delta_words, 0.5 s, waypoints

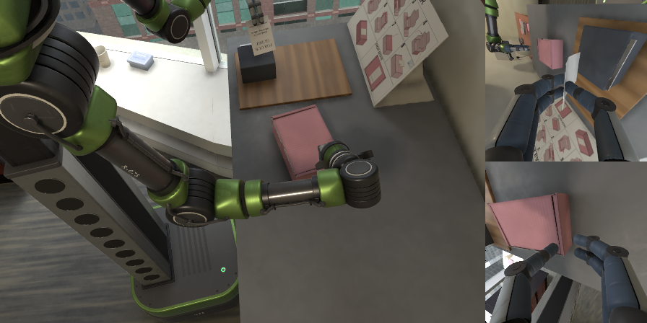R 117 852 507, -10 93 36, 24 37 -90, 23, tips 0 -20 146, 12 20 146, -12 19 146. L -43 801 1060, 23 56 -80, -9 83 55, 0, tips 0 5 144, 12 -8 146, -12 -7 147. Base. Camera 1789, -10 84 54, 99 11 0

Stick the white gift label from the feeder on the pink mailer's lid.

R right 1 down 1 tipaway 0 close 1t500500500i500500500m500500500 L right 47 up 40 near 95 tipaway 5 ccw 20 tipright 3 open 1t500490495i500510496m500511495 B500500500
